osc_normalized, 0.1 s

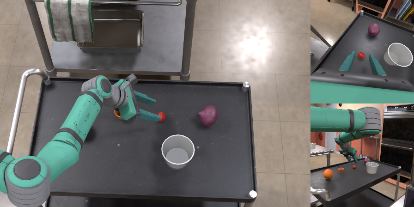R 498 -583 926, 40 -52 -76, -80 -60 -1, 55. Camera -326 -907 2449, 48 19 -86, 36 -93 0

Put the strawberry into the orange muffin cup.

[0.004, -0.007, -0.003, 0.000, 0.000, 0.000, 0.14]
